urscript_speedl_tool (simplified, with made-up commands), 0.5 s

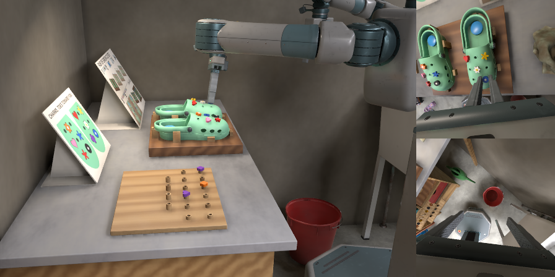R 461 252 1713, 0 100 0, 80 0 60, 128. L 12 389 1522, -14 96 -23, -11 22 97, 18. Base. Camera 501, 0 34 94, 100 0 0

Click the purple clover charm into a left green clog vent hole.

right: speedl(in_tool([0.000, 0.000, 0.000, 0.00, 0.00, 0.00]), a=5)
right: rq_move(0)
left: speedl(in_tool([0.001, -0.004, -0.010, 0.00, 0.01, 0.00]), a=5)
left: rq_move(195)
set_base([0.000, 0.000, 0.000])
